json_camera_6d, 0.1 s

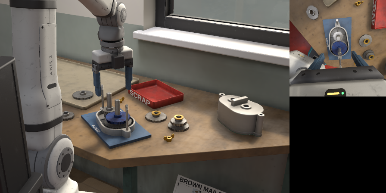R -94 -24 1127, -1 91 41, 87 -20 46, 89. Camera 573, 0 -92 -40
{"arm": {"position": [-0.094, -0.024, 1.127], "rotation": [-0.500, -0.358, 0.788, 0.866, -0.200, 0.459], "gripper": 0.089}}

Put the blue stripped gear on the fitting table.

{"arm": {"position": [-0.084, -0.008, 1.129], "rotation": [-0.501, -0.352, 0.791, 0.866, -0.203, 0.458], "gripper": 0.089}}
